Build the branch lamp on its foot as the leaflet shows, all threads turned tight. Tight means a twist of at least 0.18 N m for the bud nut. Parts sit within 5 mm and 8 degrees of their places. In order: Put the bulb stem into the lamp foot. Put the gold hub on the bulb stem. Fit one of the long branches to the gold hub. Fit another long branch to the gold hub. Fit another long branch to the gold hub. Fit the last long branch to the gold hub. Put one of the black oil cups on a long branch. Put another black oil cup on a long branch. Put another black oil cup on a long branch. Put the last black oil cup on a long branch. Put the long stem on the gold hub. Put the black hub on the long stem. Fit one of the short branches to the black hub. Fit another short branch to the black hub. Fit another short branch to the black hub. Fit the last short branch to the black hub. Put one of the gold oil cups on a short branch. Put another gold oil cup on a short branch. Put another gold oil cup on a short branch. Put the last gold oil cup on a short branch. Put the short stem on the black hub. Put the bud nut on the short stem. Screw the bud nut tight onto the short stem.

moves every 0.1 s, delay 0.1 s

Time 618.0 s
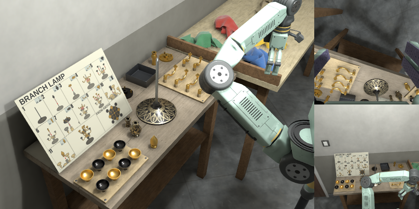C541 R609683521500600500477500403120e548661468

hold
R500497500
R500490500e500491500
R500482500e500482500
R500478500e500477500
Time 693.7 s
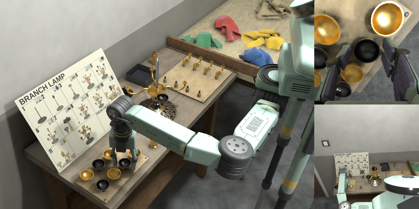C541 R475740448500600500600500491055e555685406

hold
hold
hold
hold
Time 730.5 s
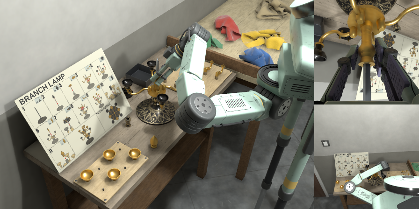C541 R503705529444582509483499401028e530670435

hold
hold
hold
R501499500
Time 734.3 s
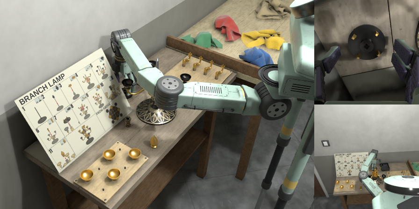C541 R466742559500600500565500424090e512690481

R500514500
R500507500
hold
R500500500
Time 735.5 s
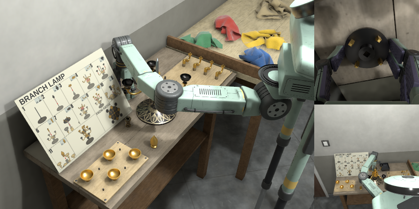C541 R466747559499600500565501424075e512692481

hold
hold
R500491500
R500480501
R501465504
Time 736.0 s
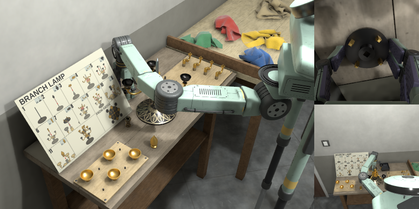C541 R466745558499600500565500424075e512690481

R503452506
R504441506500499500500
R505434503500498499500
R506431497499494499500e509460507
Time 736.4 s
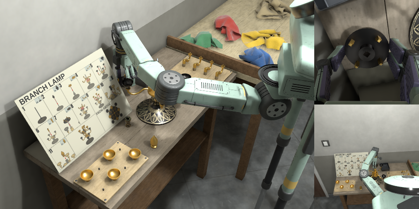C541 R467728560499600500565501424075e513682484

R508434489499490500500e510459500
R511437481500485500500e511462489
R516440473500482500500
R521444465500478500500
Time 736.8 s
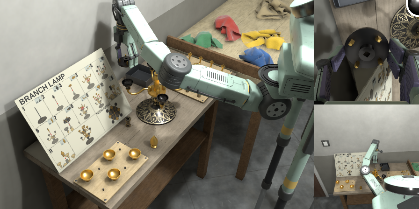C541 R470701557500600500575500434075e517666484

R526451461499476499500
R531457458499474499500
R536462457500474500500
R541471458500475500500
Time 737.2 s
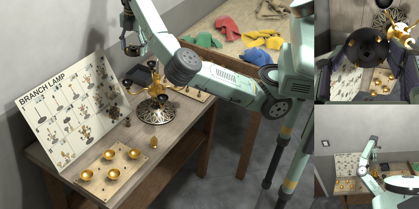C541 R480679541500600499593500463075e523654470

R542480462500476499500e520490457
R537495470500480499500e516499463
R529507478500485499500
R519514487
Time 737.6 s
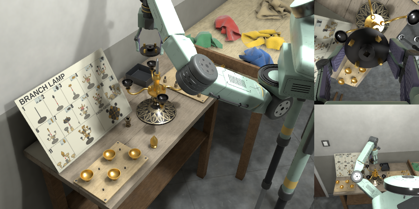C541 R497671525499600500600501495075e531649451

R511513494500497499500
R504509497
R501503499
hold
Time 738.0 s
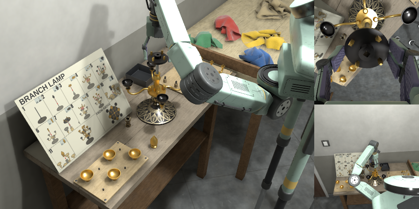C541 R502676522500600500600500503075e533651445

hold
R500499501
R500500503
R500500505
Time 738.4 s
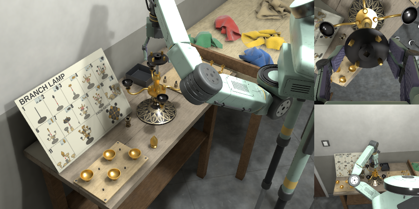C541 R502677522500600500600500503075e533651445

R500500506
R500500506
R500500506
R500500506500501501500
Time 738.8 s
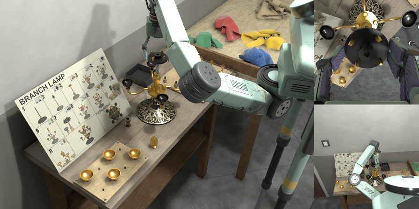C541 R502677525500600500600500503075e532651447

R500500506
R500500506
R500500505
R500500505
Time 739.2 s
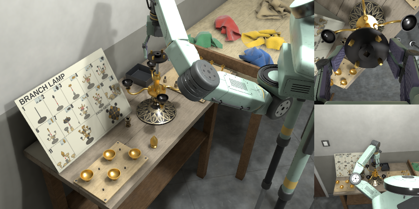C541 R502678527499600500600501502075e531650448

R500500505
R500501505
R500502503
R500503501
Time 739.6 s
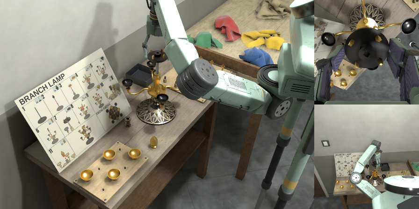C541 R502679529499600499600501502075e530650450

R500504500
R500504500
R500504500
R501504500
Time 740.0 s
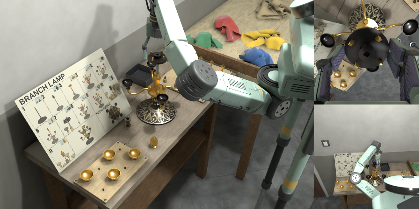C541 R502681529499600500600501502075e530652449

R501505500
R500505500
R500505500
R500505500
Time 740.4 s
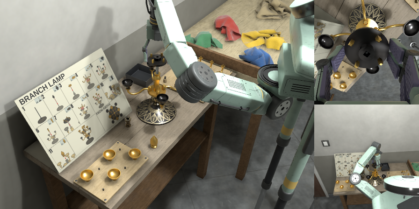C541 R502683529499600500600501502075e530652449

R500505500
R500504500
R500504500
R500505500
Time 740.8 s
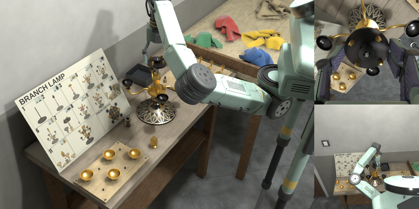C541 R502686529499600500600501502075e529654448

R500505500
R501504500
hold
hold
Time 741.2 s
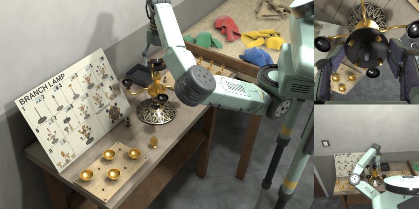C541 R502688529499600500600501502075e529655447

R500499500
hold
R500500500
R500505500
R500510500
R500515500
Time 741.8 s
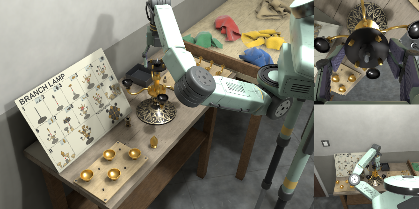C541 R502690529499600499600501502075e529655447

R500516500
R501513500
R501507500
R500502500
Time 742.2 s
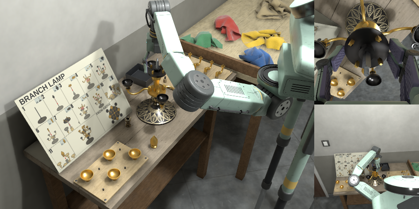C541 R502696529499600500600501502075e528658446

R500500500
hold
hold
R500500500500500500510
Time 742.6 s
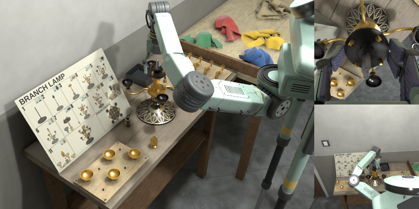C541 R502697529499600500600501502075e528659446

hold
hold
R500500500
R500497500
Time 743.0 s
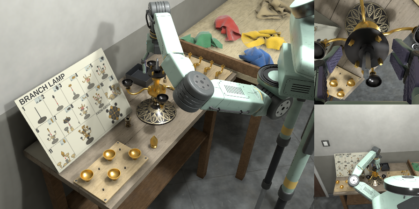C541 R502697529499600500600501502085e528659446

R500490500
R502482502500501500500
R508475508500503500500
R517475516499506500497
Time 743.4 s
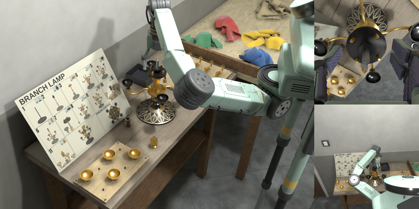C541 R503691530499600500600501501085e528657447

R530484527500510500500
R541496535500512500477
R546507538500512500500
R549514540500512500461
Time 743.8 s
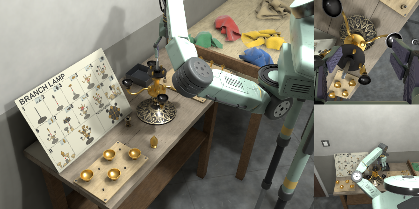C541 R517686541499600499599501486085e528652454

R549519539500511499500
R549521539500511499460e488505538
R547523538501510499463e488508540
R547525538501510499469e488513545
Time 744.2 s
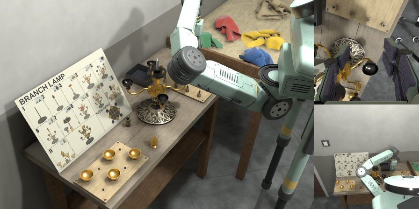C541 R537694558499600499595501470055e524651469

R547526539501510499500e492512549
R545527538501509500500e494515551
R546529538501509500500e495522556
R544531536501509499500e499522554
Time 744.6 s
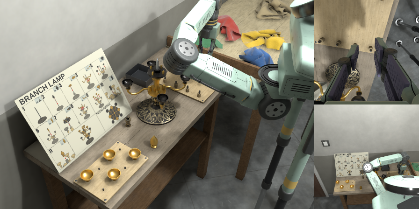C541 R560707576499600500590501456028e520659496

R538532532500509499500
R532532528501508499500
R523531522501506500500
R515528516501505500500
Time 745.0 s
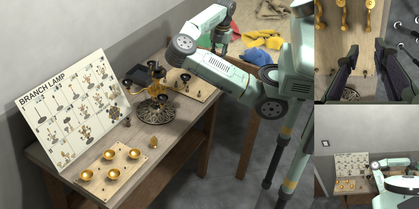C541 R573719586500600499584500446028e522663510

R508522509
R503515504501502499500
hold
hold
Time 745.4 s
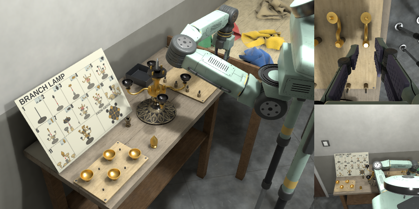C541 R576727590500600500582500443028e523668516

R499500500
hold
hold
R500507500
R500514499499500500500
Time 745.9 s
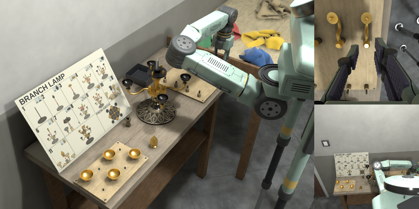C541 R576728590500600500582500443028e523668516

R499521499
R499522500
R500519500
R501513500
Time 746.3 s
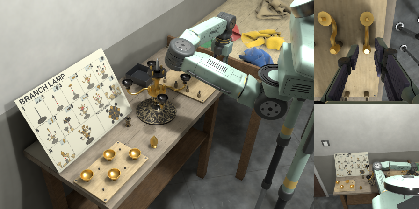C541 R575737590500600499582500443028e522672517

R500507500
hold
hold
R500500500500500500478
hold
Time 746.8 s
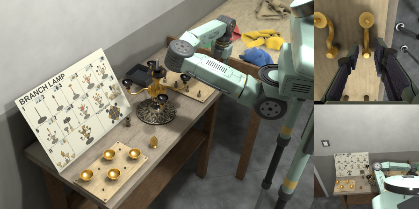C541 R576738590500600499582500443028e522673517

hold
hold
hold
hold
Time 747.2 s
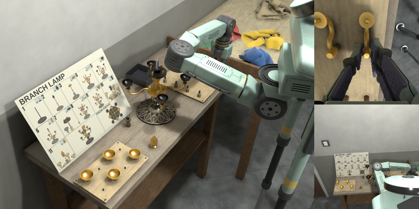C541 R576738590500600500582500443015e522673517

hold
hold
hold
hold
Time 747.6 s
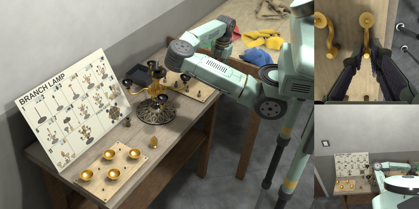C541 R576738590500600499582500443015e522673517

R500492500
R500483500
R499474499
R496469497
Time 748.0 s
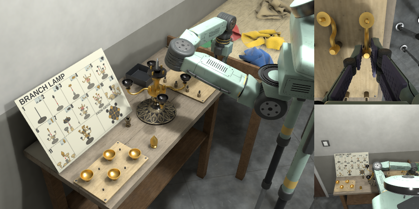C541 R575732589500600500582500443015e522670516

R488468490
R478467482
R469467473
R463466468500500500500
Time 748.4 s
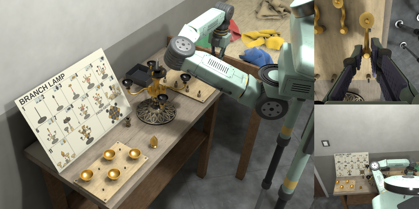C541 R569720584500600500582500443015e521666510

R459466465e492496452
R458469466
R457470465
R457471465500499500500
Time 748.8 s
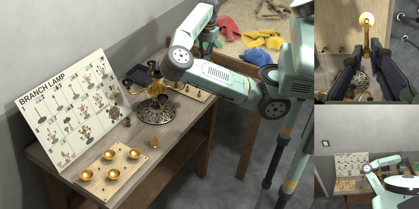C541 R552706570501600501582500443015e518663490

R456471464
R456472464
R455473463e511488459
R456475463e513486461
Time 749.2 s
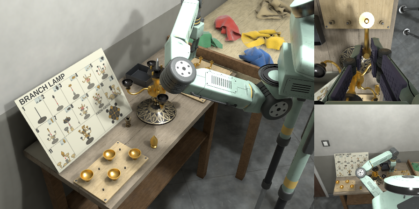C541 R533694555501600501582500443015e518663472

R458478465500500501500
R462482469e510494474
R468488474e513489478
R473492478500500500500e510492483
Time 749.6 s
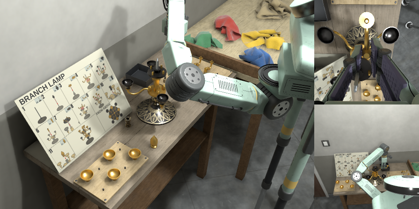C541 R515685539500600501582500443015e524658456

R482500485
R489506491
R495505496
hold
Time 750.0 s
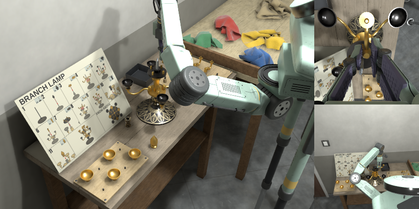C541 R509686535501600502582500443015e525658452

R500500501
hold
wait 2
R499501500
R498502501
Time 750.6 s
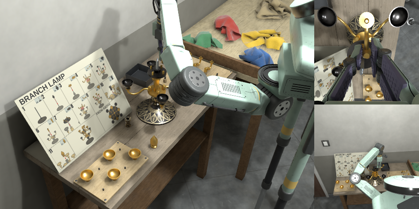C541 R509686535500600501582501443015e525658452

R497504502
R497504502500501500500
R497504502
R497504502
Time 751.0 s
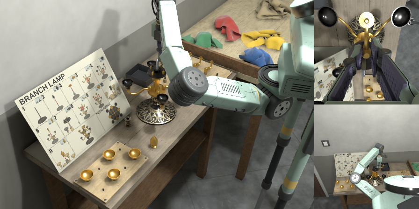C541 R508687536501600501582500443015e525659453

R498505502
R499505501
R500505500
R500505499
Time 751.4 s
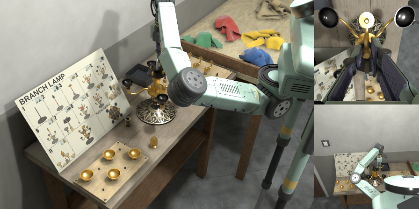C541 R507689537500600501582500442015e524660453

R500506499
R500506500
R500505500
R500505500
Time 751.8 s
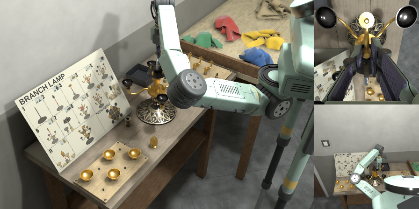C541 R507692536500600501582500442015e524662452

R500505500
hold
hold
R500500500
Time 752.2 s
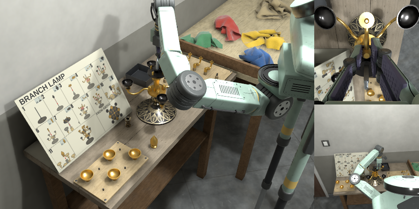C541 R507693536500600501582501443015e524662452

hold
hold
hold
R500500500500500500511
hold
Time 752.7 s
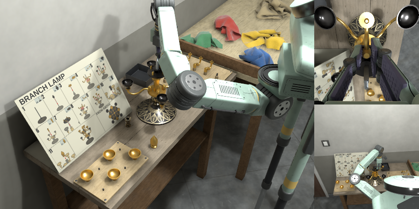C541 R507693536500600501582500443015e524662452

hold
hold
R500499500
R500493500
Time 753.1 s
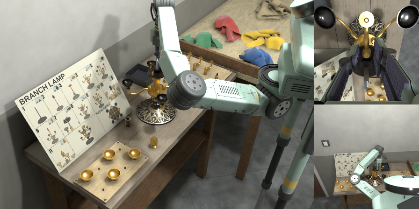C541 R507693536500600501582500443026e524662452

R501485501
R505477504
R511472508
R523476520
